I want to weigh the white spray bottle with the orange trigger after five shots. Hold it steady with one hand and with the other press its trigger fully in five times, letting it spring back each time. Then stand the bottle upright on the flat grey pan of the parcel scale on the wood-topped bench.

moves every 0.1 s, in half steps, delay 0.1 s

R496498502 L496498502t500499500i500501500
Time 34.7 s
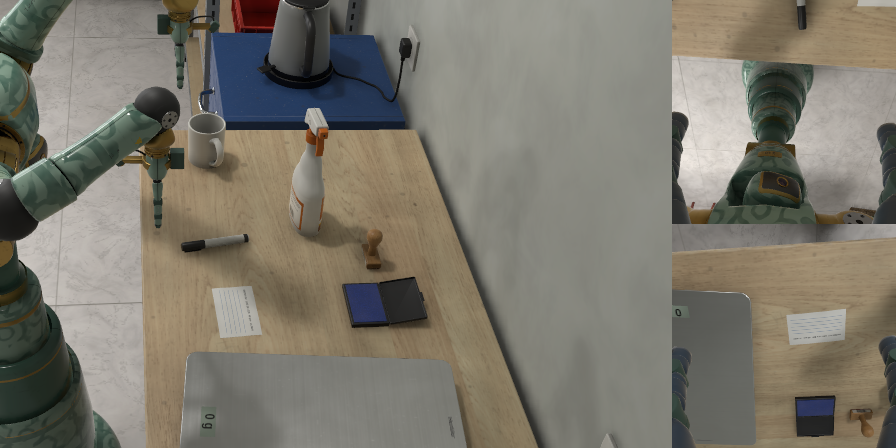C540 R460750549500600500484500599083t500451596i500549597e412730514 L460731618500600500516500401083t500550596i500451597e410703655

L501500505499502497500t500490500i500512500
L508504510498506492500t500488500
L520510517494512483500t500491500i500507500e510510531
L535514527490518473500t500491501i500514501
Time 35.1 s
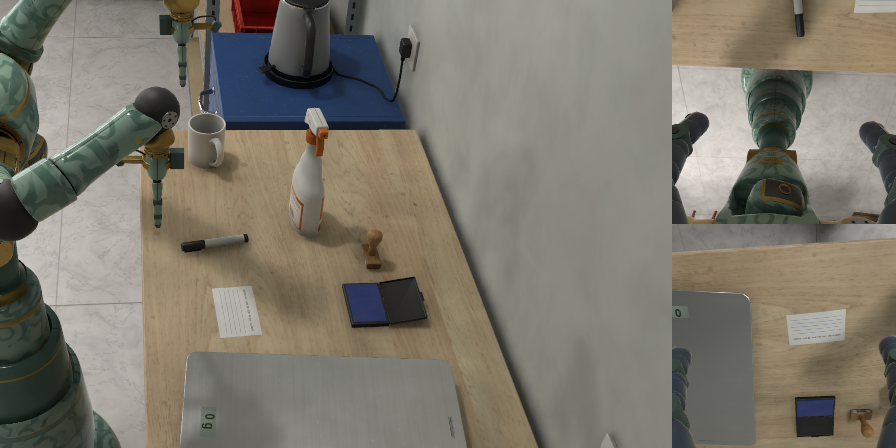C540 R460750549500600500484500599083t500451596i500549597e412730514 L462732619504600499513499401067t500539597i500461597e410703656

L550520537488524465500t500501500i500502500
L559524542488528458500t500501499
L562524544487530455500t500501499i500499499
L562526544485532454500t500487500i500521497
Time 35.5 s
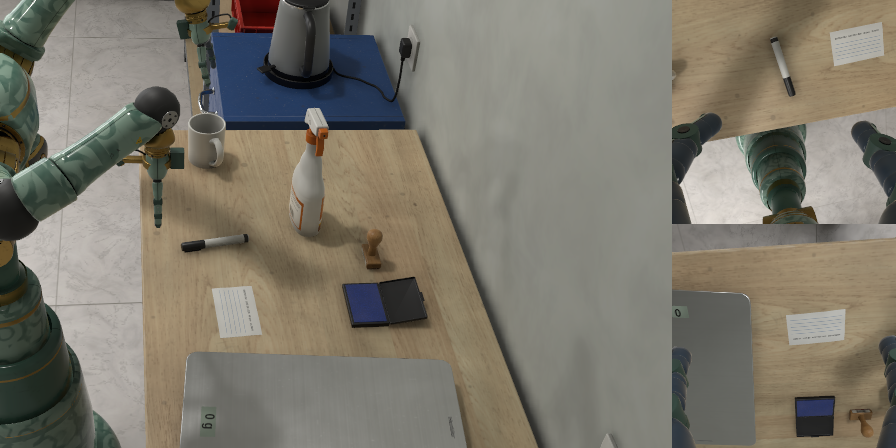C540 R460750549500600500484500599083t500450596i500549597e412730514 L475737627530594486492488401061t500538597i500465597e411707668

L564526545485532454500t500499500i500501500
L564526545487530455500i500494500
L564526545487530455500i500488500
L564526545485532454500e521564552
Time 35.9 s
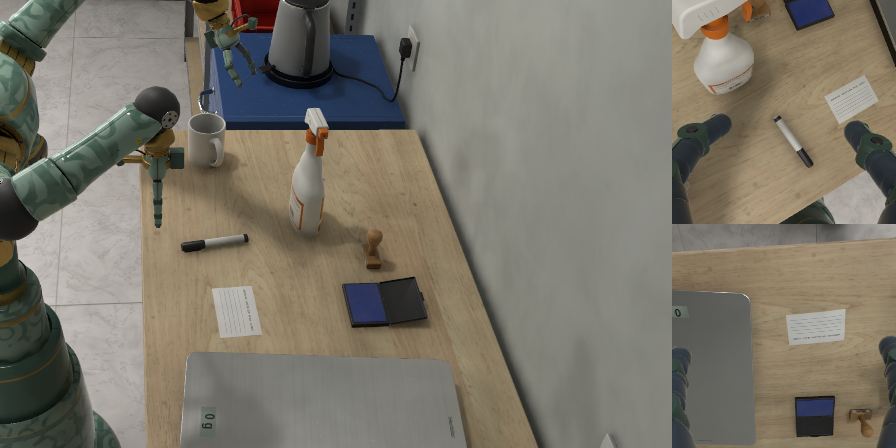C540 R460750549500600500484500599083t500450596i500549597e412730514 L490743636554577466463485408056t500535597i500468597e413715683

L564528545485532454500
L565528543485530454500
L562526541486528457500
L555522537487526462500
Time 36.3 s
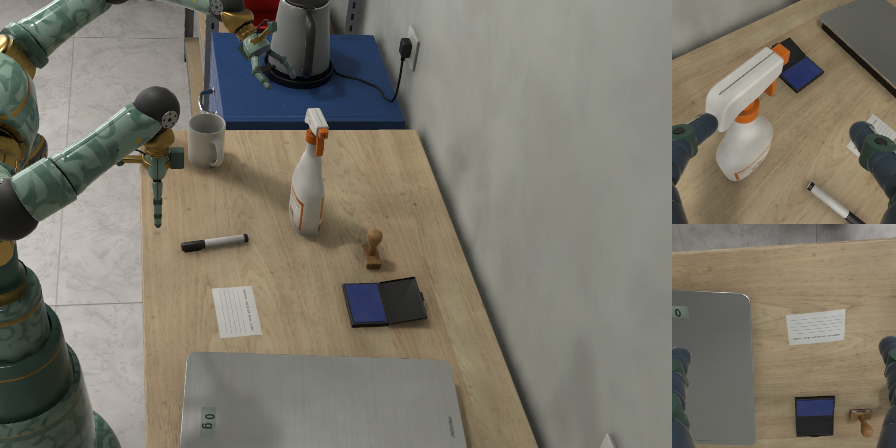C540 R460750549500600500484500599083t500450596i500549597e412730514 L506749644565551444438491422061t500536596i500464597e419732693

L541516529492520470500
L524510519495512481500
L510504511497506489500
hold
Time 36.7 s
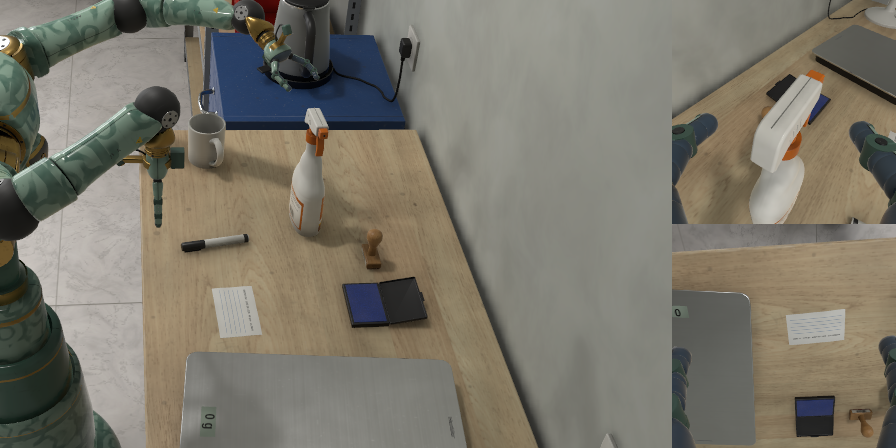C540 R460750549500600500484500599083t500450596i500549597e412730514 L514752650565535433428499430061t500536596i500464597e425747693

hold
hold
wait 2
L494498499
hold
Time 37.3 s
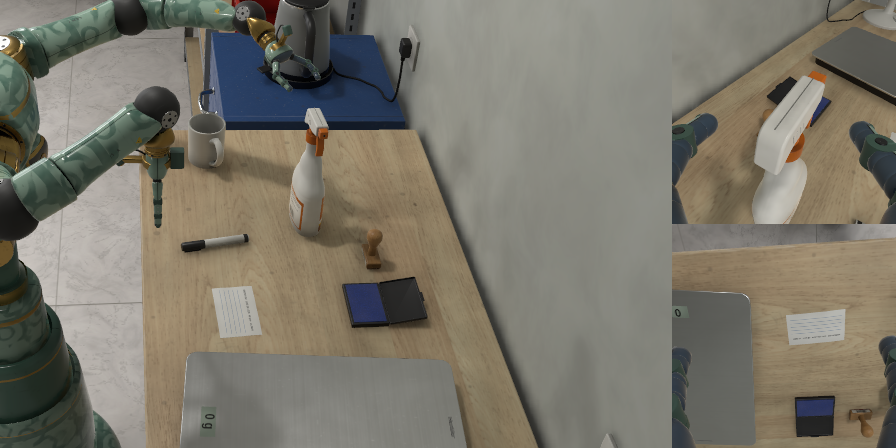C540 R460750549500600500484500599083t500450596i500549597e412730514 L514752649565534432428500431061t500536596i500464597e425749693

L495498501
hold
hold
L505506496498504499500t500499500i500501500
L514514488498508499500t500494500i500505500
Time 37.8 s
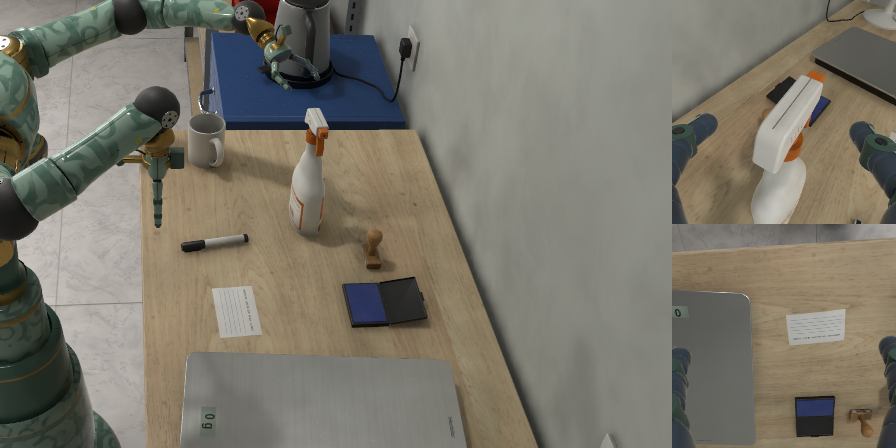C540 R460750549500600500484500599083t500450596i500549597e412730514 L515753649564534431427500432061t500536596i500464597e426749692

L525528477498510496500
L530542469498512496500t500496500i500505500
L525548466i500505500
L513546466498504499500i500505500
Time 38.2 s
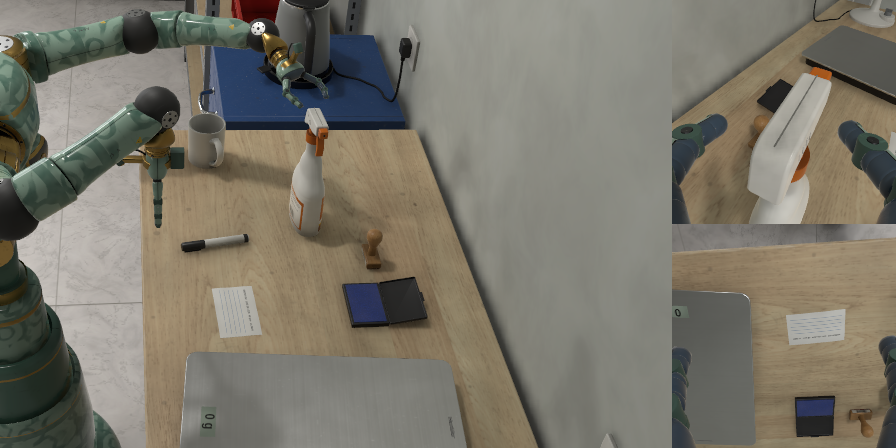C540 R460750549500600500484500599083t500450596i500549597e412730514 L521761642560532426422500437050t500531596i500470597e433756683

L503534479t500499500i500505500
L499518490t500497500i500505500
L498506496t500497500i500505500
Lt500496500i500505500
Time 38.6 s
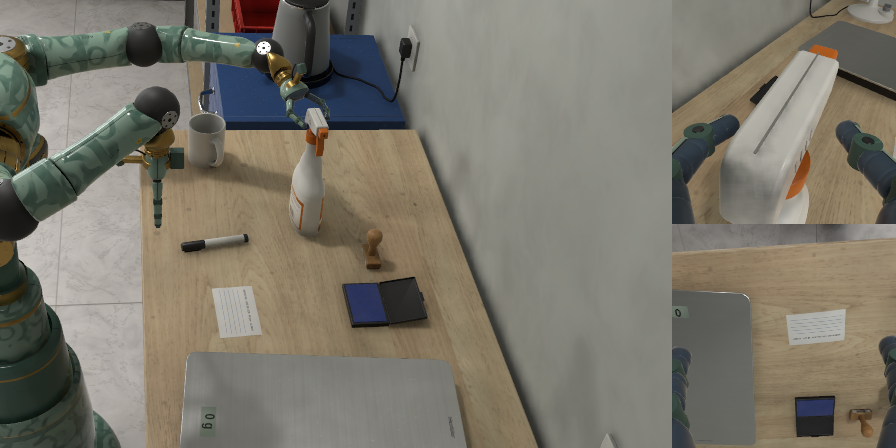C540 R460750549500600500484500599083t500450596i500549597e412730514 L522766639559531425422500438042t500528596i500476597e434759681

Lt500495500i500505500
Lt500495500i500505500
Lt500495500i500505500
Lt500495500i500505500
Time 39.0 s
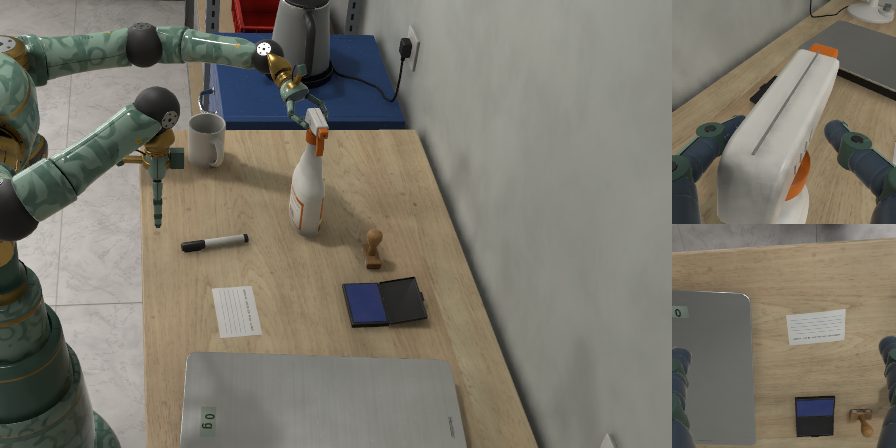C540 R460750549500600500484500599083t500450596i500549597e412730514 L522766639559531425422500438031t500523596i500481597e434759681

Lt500495500i500505500
Lt500495500i500505500
L495498501t500495500i500500499
Lt500493498i500511496
Lt500481492i500528485
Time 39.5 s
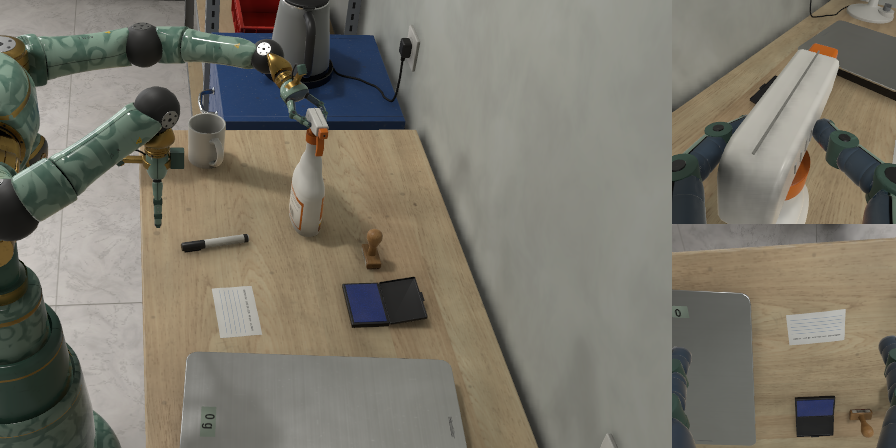C540 R460750549500600500484500599083t500450596i500549597e412730514 L522766639559531425422500438024t500518597i500483597e434759681

Lt500472483i500539470
Lt500470480i500540465
hold
L494498503
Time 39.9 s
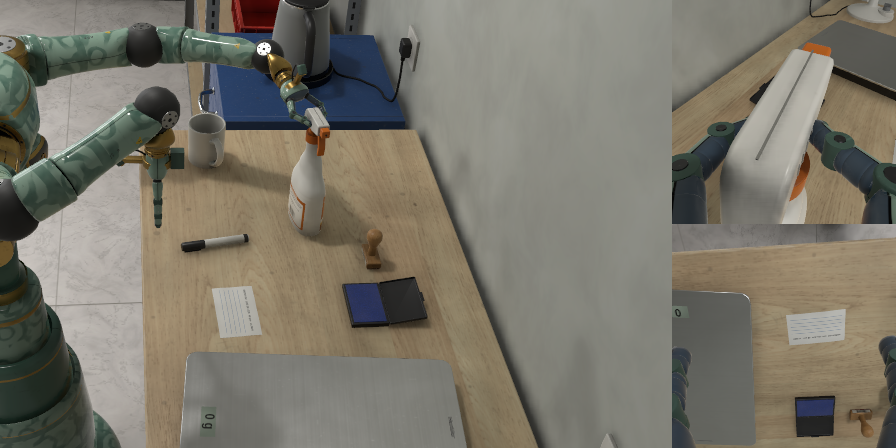C540 R460750549500600500484500599083t500450596i500549597e412730514 L522766639559531425422500438019t500515595i500485596e434759681

Lt500472482i500540465
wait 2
L495494504
L494488503
L492478502
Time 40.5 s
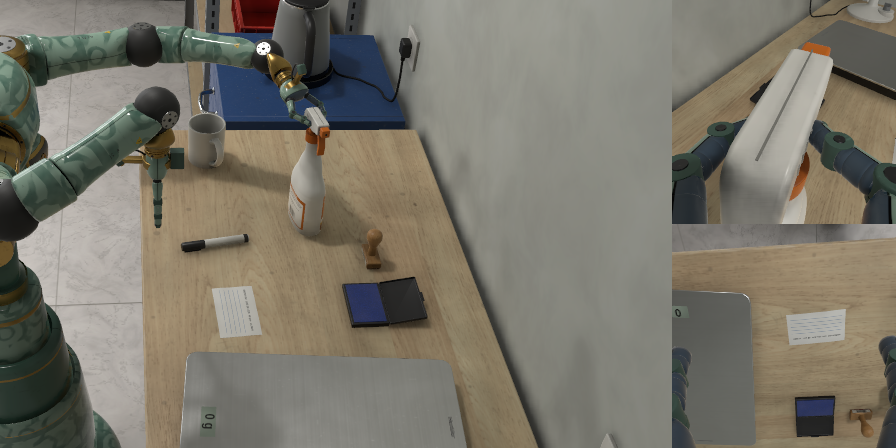C540 R460750549500600500484500599083t500450596i500549597e412730514 L522766639559531425422500438019t500515595i500485596e434759681

L490468501499504497500
L485466503499508497500
L479470504500512500500
L473480507500516500500
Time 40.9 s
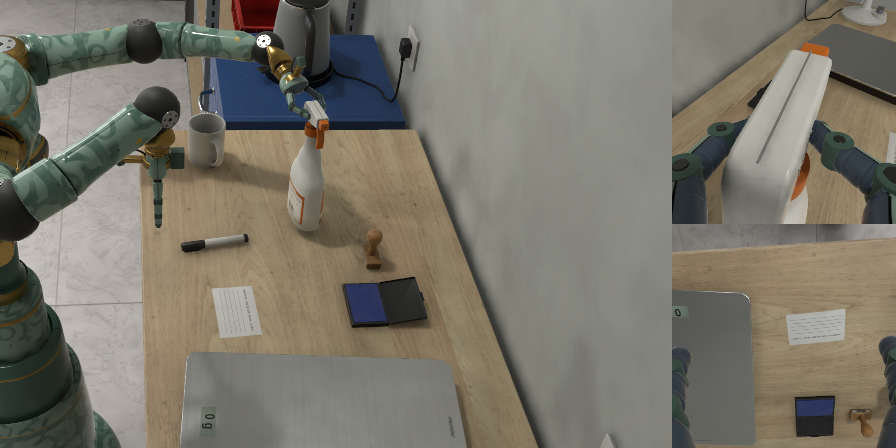C540 R460750549500600500484500599083t500450596i500549597e412730514 L521761640556531423419500441018t500515595i500485596e433756682

L465488508500520500500
L456492507500522500500
L451496508500522500500
L446496510500522500500
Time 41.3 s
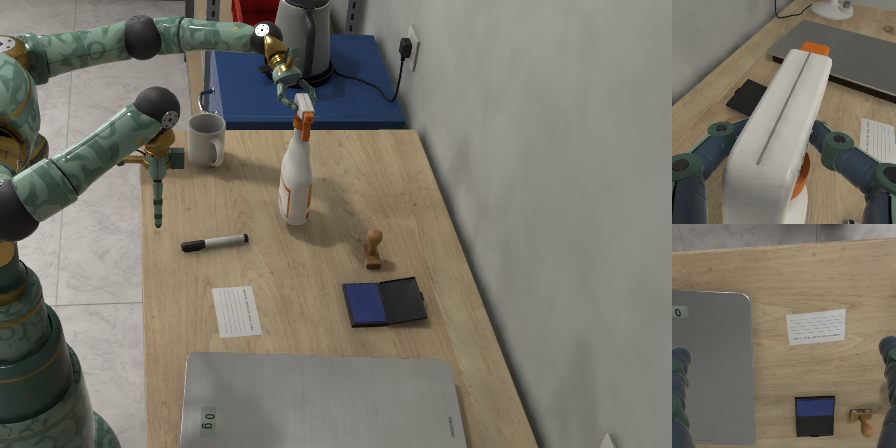C540 R460750549500600500484500599083t500450596i500549597e412730514 L513759641543531416411500454018t500515595i500485596e431757686

L441496509500522500500
L440496511498522499500e480500530
L443496510498522499500
L447496508500522500500
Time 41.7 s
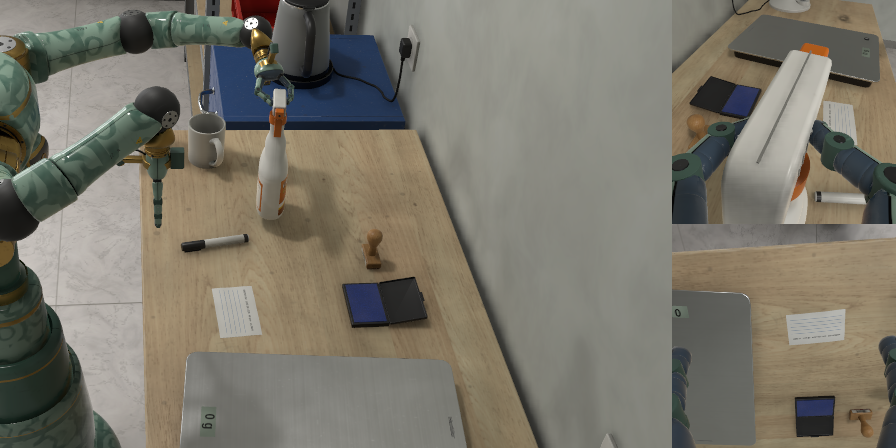C540 R460750549500600500484500599083t500450596i500549597e412730514 L501760643529531409405500470018t500515595i500486596e426757694

L455498506500522500500
L462500505500522500500
L469506505500520500500
L476514505500516500500
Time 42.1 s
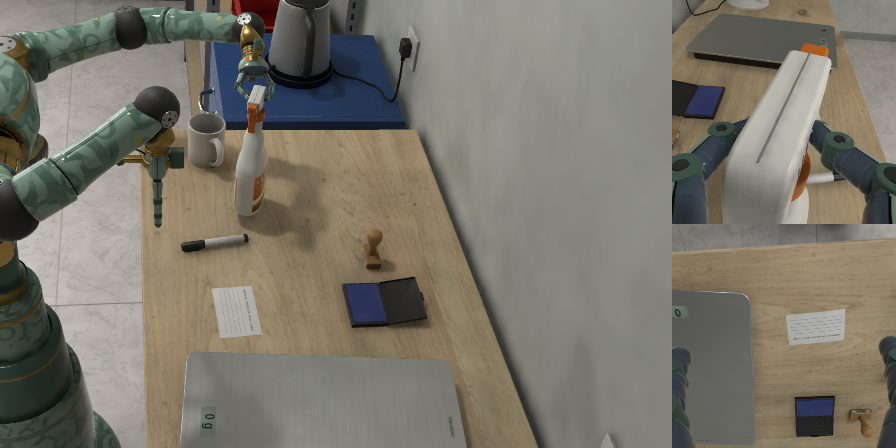C540 R460750549500600500484500599083t500450596i500549597e412730514 L492760644513531406401500486018t500515595i500486596e424759696

L482518503500512500500
L487518502
L493518500500502500500
L495512501500502500500
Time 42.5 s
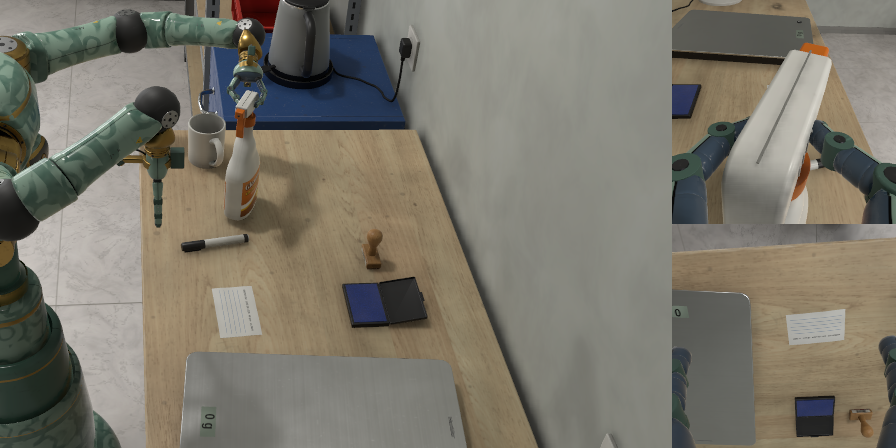C540 R460750549500600500484500599083t500450596i500549597e412730514 L489764645506531405400500493018t500515595i500486596e424761696

L497506501
hold
hold
L496502502
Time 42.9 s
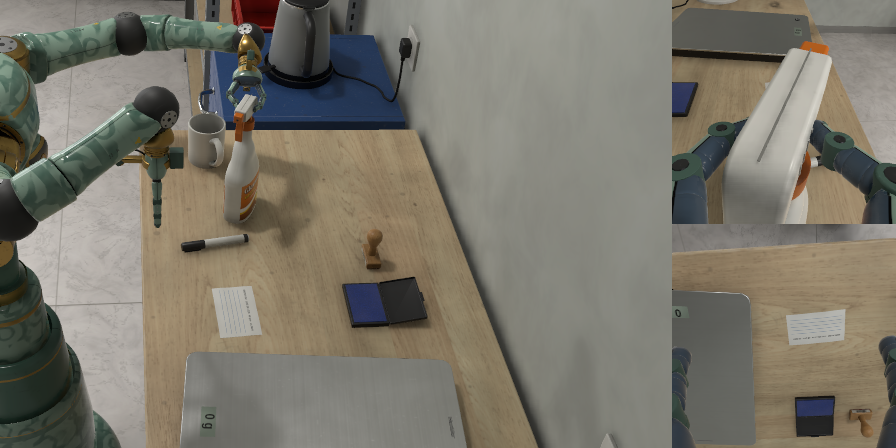C540 R460750549500600500484500599083t500450596i500549597e412730514 L489766645506531405400500494018t500515595i500486596e424762696

hold
hold
R501498510502506501500t500504500i500494500 Lt500477488i500534476
R504498521503512502500t500512500i500488500 Lt500492497i500514495
R509498540504522505500t500512500i500489500e528492519 Lt500501500i500499500
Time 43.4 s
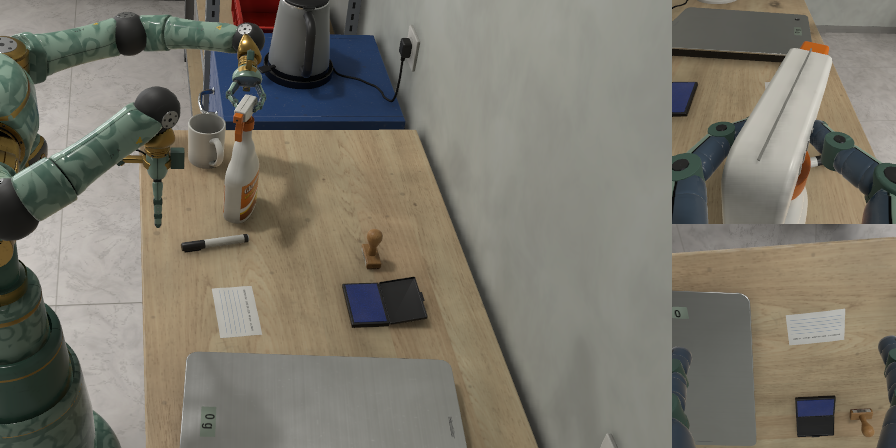C540 R460750550499600501487499599081t500453597i500545597e413729515 L489766645506531405400500494019t500515595i500486596e424762696

R512498558508534507500t500510499i500490499e539492528 Lt500502500i500497500
R517498573509544508500t500507500i500496500 L498498503t500504500i500495500
R520496581511548509500i500496500 L498492508t500517500i500482500
R521496582512550512500t500499501i500492500 L501484519t500530499i500473500
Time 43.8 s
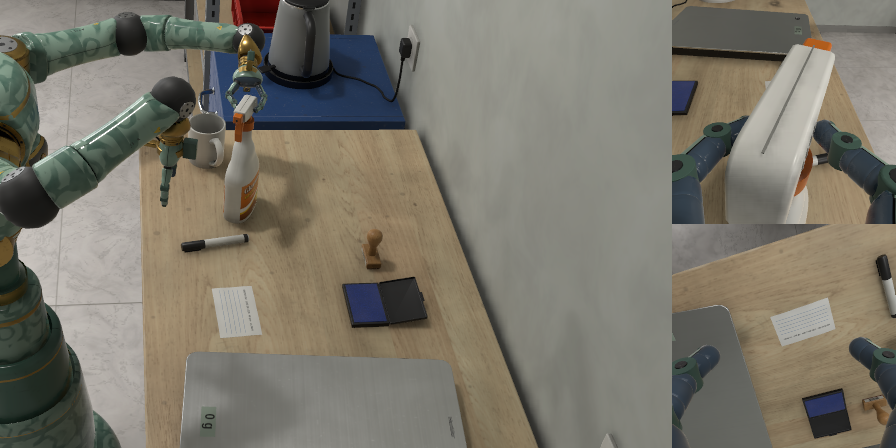C540 R464750562495600506511494599058t500465596i500535597e419727520 L489767645506531405400500494026t500519596i500483596e424762696

R521496582512550512500t500510500i500474496 L501476531500498504500t500522500
R521498582513550510500t500501500i500499500 L498466538499490518500t500511500
R520498581513550510500t500500499i500506500 L491462543496482535500t500501500
R520496581513550510500 L477464540492470558500
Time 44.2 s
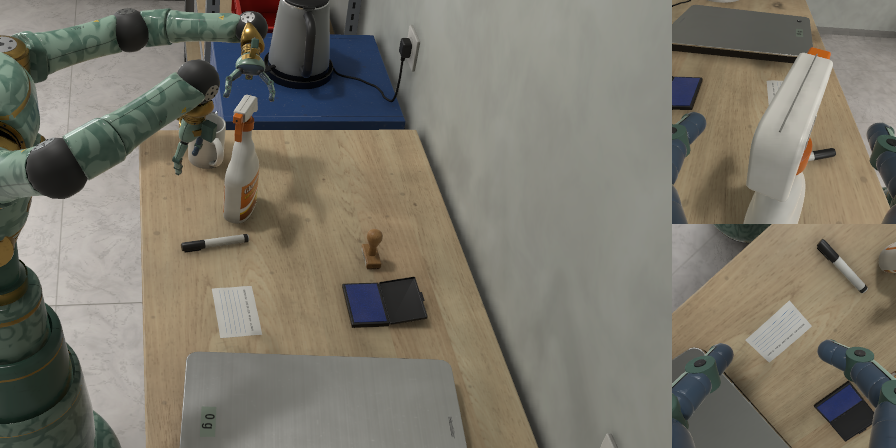C540 R470749582491598520552487585041t500471597i500522597e428721533 L490761653508531405401490489077t500545596i500457597e423758697

R521496582513550510500 L466470531488458579500
R521498582513550510500 L458478520484454590500
R520498581511552509500e532504552 L454484508479452595500e442478543
R520498581511552509500 L453488500476450595500e438474538
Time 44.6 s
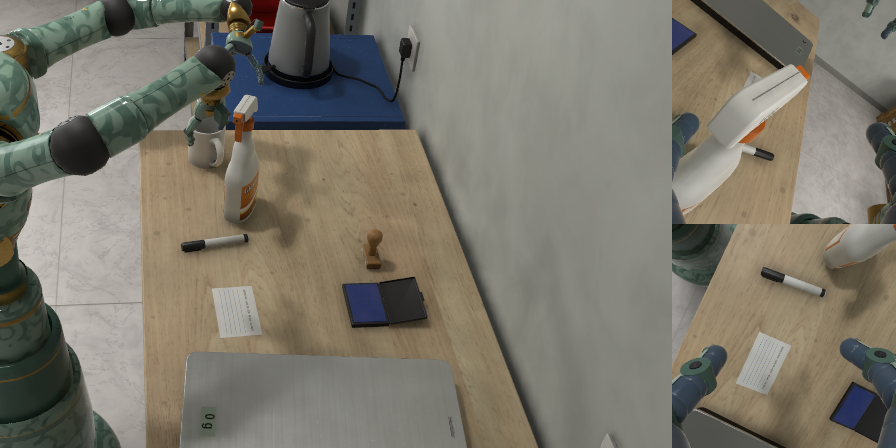C540 R475749599493595530578486561052t500468596i500531597e433719542 L484756659517531406425442468077t500544596i500456597e415756705

R521498579513550510500e528506556 L454492499475450594500
R521498579513550510500e527510557 L453492500470452594500
R522498580512550512500e520504565 L453490500467452592500
R522498580513550510500e514502566 L454490499463450590500
